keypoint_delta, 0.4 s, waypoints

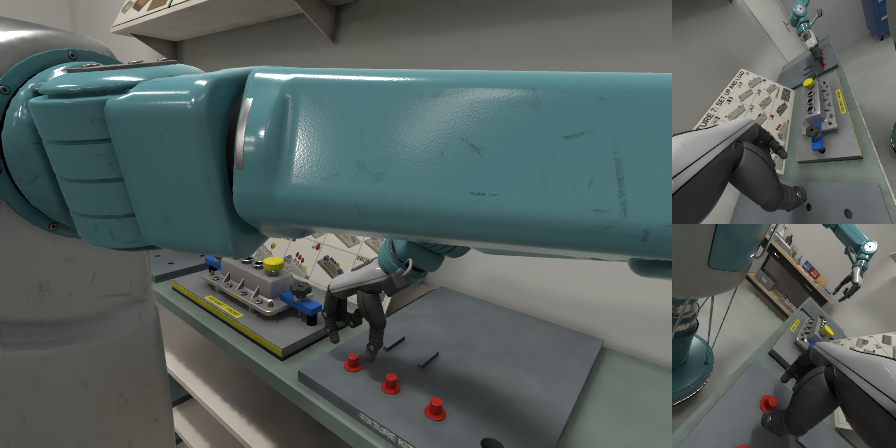R 33 298 481, -1 100 0, -74 0 67, 30, tips 15 16 124, 15 78 125, 6 44 74. L -336 181 860, 0 100 0, -99 0 13, 30, tips 15 -16 124, 15 -78 125, 7 -44 74. Base. Camera 355, 1 25 97, 100 -4 0

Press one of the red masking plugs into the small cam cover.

R503508501504500496497500503t500500500i500500500m500500500 L500500500505500500496500501t500500500i499500500m500500500 B500500500
